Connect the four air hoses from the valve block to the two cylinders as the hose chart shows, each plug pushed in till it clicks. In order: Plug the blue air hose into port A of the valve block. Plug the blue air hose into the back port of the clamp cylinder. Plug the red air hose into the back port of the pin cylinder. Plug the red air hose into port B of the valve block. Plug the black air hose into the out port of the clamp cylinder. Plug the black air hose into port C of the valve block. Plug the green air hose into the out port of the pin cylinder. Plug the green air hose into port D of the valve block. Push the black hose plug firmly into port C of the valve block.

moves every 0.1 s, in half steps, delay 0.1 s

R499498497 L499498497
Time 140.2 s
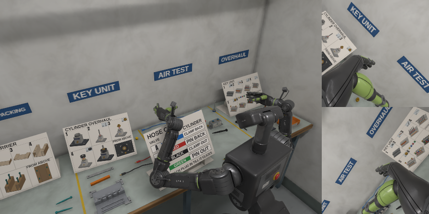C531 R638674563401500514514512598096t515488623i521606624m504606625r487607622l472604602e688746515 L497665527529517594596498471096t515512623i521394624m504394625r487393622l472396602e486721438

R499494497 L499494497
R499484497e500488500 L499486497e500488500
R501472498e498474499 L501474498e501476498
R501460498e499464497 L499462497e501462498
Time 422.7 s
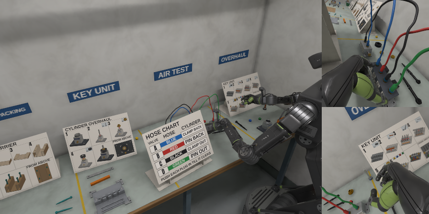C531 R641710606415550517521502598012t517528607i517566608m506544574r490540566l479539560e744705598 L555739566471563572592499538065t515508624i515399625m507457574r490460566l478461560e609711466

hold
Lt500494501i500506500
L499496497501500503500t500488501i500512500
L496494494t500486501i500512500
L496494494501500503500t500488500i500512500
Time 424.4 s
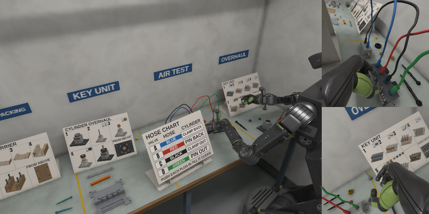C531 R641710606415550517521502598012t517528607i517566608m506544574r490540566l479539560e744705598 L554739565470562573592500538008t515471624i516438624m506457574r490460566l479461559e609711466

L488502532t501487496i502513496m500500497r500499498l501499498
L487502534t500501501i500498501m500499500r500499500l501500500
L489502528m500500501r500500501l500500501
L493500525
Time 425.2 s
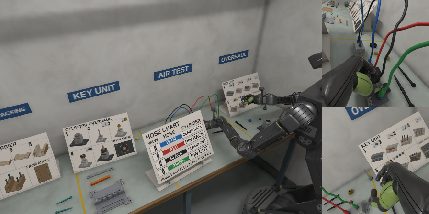C531 R641710606415550517521502598012t517528607i517566608m506544574r490540566l479539560e744705598 L550740576469561573592500539008t515470625i516437626m506457574r490459566l478461560e610712477

hold
L501496496t500494500i500506500
L500496496
Lt500494500i501507500
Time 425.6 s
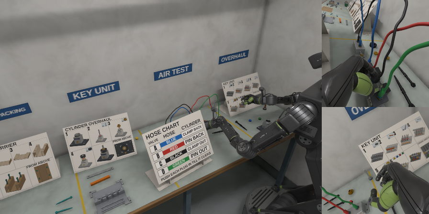C531 R641710606415550517521502598012t517528607i517566608m506544574r490540566l479539560e744705599 L550740575470561573592500539003t515467625i516441626m506457574r490459566l478461560e610712477

Lt500499499
Lt502483494i503517494m500500499r500500498l501500499
Lt504469486i506530484m500500497r500500497l501500497
Lt505459478i508539475
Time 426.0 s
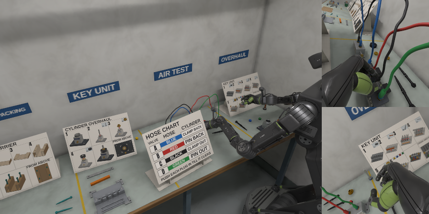C531 R641710606415550517521502598012t517528607i517566608m506544574r490540566l479539560e744705599 L550740575470561573592500539001t515466624i516443626m506457573r490459565l479461559e610712477

Li508537476m500500497r500500497l501500497
Lt506459478m500500497r500500497l501500497
Lm500500497
Li508537476m500500497r500500497l500500498
Lm500500497l500500498
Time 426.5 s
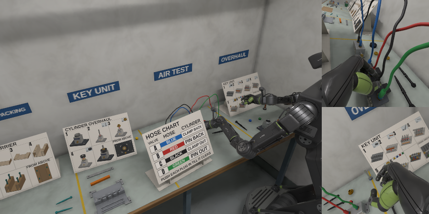C531 R641710606415550517521502598012t517528607i517566608m506544574r490540566l479539560e744705599 L550740575470561573592500539000t515465624i516444626m507456568r490460560l479461554e610712477

hold
Lm500500497r500499497l500499498
hold
L503496499
Lm500499498r499499499l500499499
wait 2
L503498499i508538476r500499499l500499499
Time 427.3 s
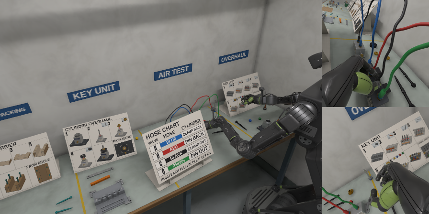C531 R641710606415550517521502598012t517528607i517566608m506544574r490540566l479539560e744705599 L550740575470561573592500539000t515465624i516444626m507455563r490458557l478459551e610712477

L503506497
L505512498
L505518498
L503522497
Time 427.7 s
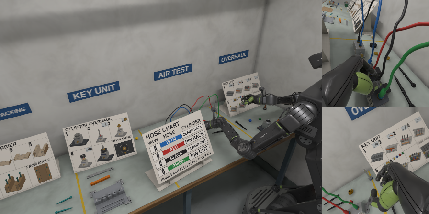C531 R641709606415550517521502598012t517528607i517566608m506544574r490540566l479539560e744705599 L550741575469560573592500539000t516464624i517444626m507455563r490457556l478458550e610712477

L503524497
L504522500
L504524500
hold
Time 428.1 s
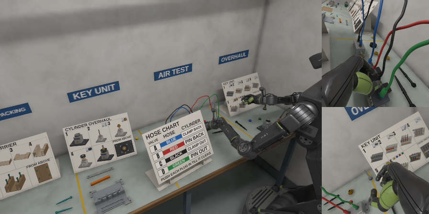C531 R641709606415550517521502598012t517528607i517566608m506544574r490540566l479539560e744705598 L550741575469560574592501539000t517464624i517444626m507455563r490457556l478458550e611712477

L504526500
hold
L503528497
hold
hold
L504528500
hold
L505530498
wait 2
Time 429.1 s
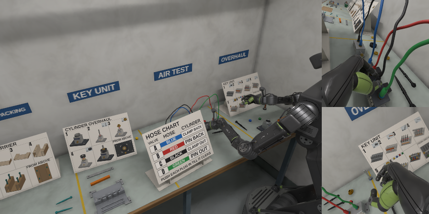C531 R641709606415550517521502598012t517528607i517566608m506544574r490540566l479539560e744705599 L550742575469559574592501538000t518464624i517443626m507455563r490457556l478458550e611713477

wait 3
L500508500498500499500
L500514500497500497500
L500512500
L500508500
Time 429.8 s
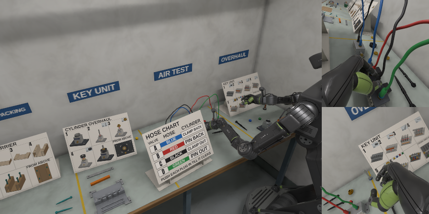C531 R641710606415550517521502598012t517528607i517566608m506544574r490540566l479539560e744705599 L550742575469560574592501538000t517464624i517443626m507455563r490457556l478458550e611713476

L500504500
L500502500
L499498502498500499500
L499496502
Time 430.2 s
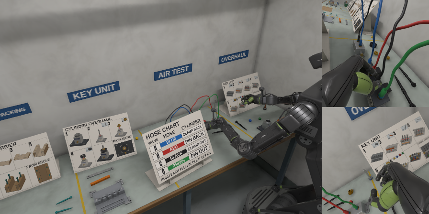C531 R641710606415550517521502598012t517528607i517566608m506544574r490540566l479539560e744705599 L550741575469561573592500538000t517464624i516443626m507455563r490457556l478458550e611712477

L499494502
L500492500
hold
hold
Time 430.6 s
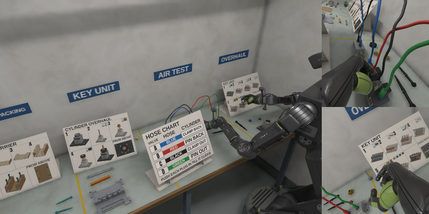C531 R641710606415550517521502598012t517528607i517566608m506544574r490540566l479539560e744705599 L550741575470561573592500538000t516464624i516443626m507455563r490457556l478458550e610712477

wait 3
L500490500
L500488500
L500486500
L501484498t507460478r500499500
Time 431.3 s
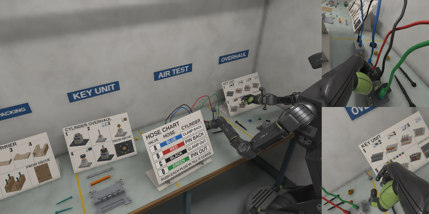C531 R641710606415550517521502598012t517528607i517566608m506544574r490540566l479539560e744705599 L550741575470562573592500538000t515464624i516443626m507455563r490457556l478458550e610712477

L501482498
L501482498
L503482499
L503482499
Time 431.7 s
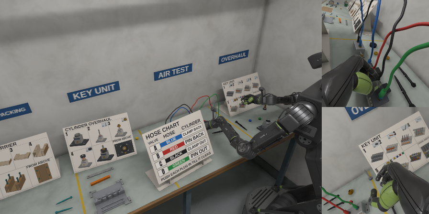C531 R641710606415550517521502598012t517528607i517566608m506544574r490540566l479539560e744705598 L550740575470562573592500538000t515464624i516443626m507455563r490457556l478458550e610712476

hold
hold
hold
hold
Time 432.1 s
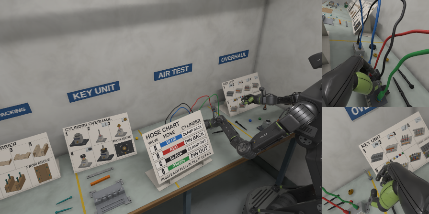C531 R641710606415550517521502598012t517528607i517566608m506544574r490540566l479539560e744705598 L550738575469561573592500538000t516464624i516443626m507455563r490457556l478458550e610712476

hold
hold
L503498499
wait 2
L503494499
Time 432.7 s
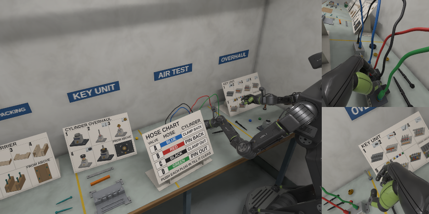C531 R641710606415550517521502598012t517528607i517566608m506544574r490540566l479539560e744705599 L550738575470561573592500538000t516464624i516443626m507455563r490457556l478458550e610712476

L503492499
L501492498
L501492498
hold
